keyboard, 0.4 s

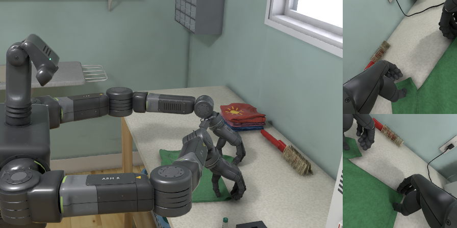R 200 759 1115, 1 100 1, 99 -1 14, 34, tips 15 22 125, 21 71 125, 4 71 125, -12 72 122, -28 74 109. L 236 760 1324, 1 100 0, -97 1 24, 34, tips 15 -22 124, 21 -71 126, 4 -72 125, -12 -72 122, -28 -73 109. Base. Camera 1638, 1 40 92, 100 -3 0

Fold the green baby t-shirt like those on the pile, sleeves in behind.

R> f4 L> f4 s1
